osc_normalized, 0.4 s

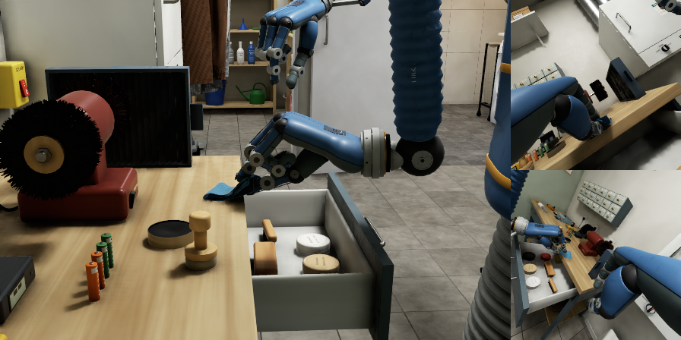R 627 -292 1057, 19 17 -97, 74 62 26, 18, tips 26 44 198, 28 106 200, 11 70 119, -19 65 106. L 726 89 915, 75 -16 -64, -63 14 -76, 0, tips 26 -60 199, 30 -87 201, 11 -70 106, -19 -66 94. Camera 771 1113 1241, -5 -96 -29, -100 5 0

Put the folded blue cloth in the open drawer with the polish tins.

[0.000, 0.000, 0.000, 0.000, 0.000, 0.000, 0.76, 0.000, 0.000, 0.000, 0.000, 0.000, 0.000, 0.000, 0.000, 0.000, 0.000, 0.000, 0.000, -0.026, -0.051, 0.232, 0.045, 0.134, -0.175, 1.00, 0.000, 0.000, 0.000, 0.000, 0.000, 0.000, 0.000, -0.017, -0.019, 0.000, -0.013, -0.015]
